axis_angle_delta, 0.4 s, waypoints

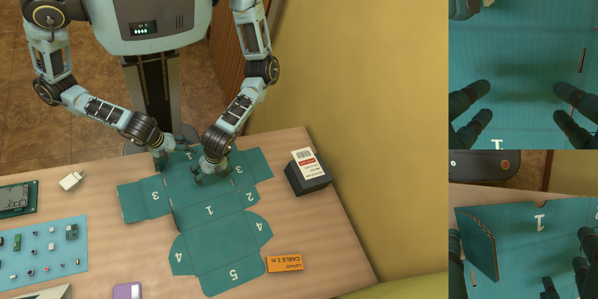R 298 -29 56, 1 41 -91, 2 91 41, 112, tips 19 -73 129, 19 65 131, -19 65 131, -19 -76 127. L 401 61 36, 0 -1 -100, 1 100 -1, 61, tips 19 37 122, 19 -41 126, -19 -43 128, -19 42 127. Base. Camera 767 -146 915, -43 28 -86, 39 92 11

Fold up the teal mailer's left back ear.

right position: 1.5 -1.0 2.1; rotation: -1.00 -0.02 0.00 5.5; thumb: 0.0 0.7 0.2; index: 0.0 0.2 -0.1; middle: 0.0 0.2 -0.1; ring: 0.0 0.9 0.3
left position: 1.8 2.5 0.6; rotation: -1.00 -0.04 -0.01 3.7; gripper: 2.8; thumb: 0.0 -1.7 -1.3; index: 0.0 1.8 -1.7; middle: 0.0 1.8 -1.9; ring: 0.0 -1.8 -1.8
base: 0.0 0.0 0.0
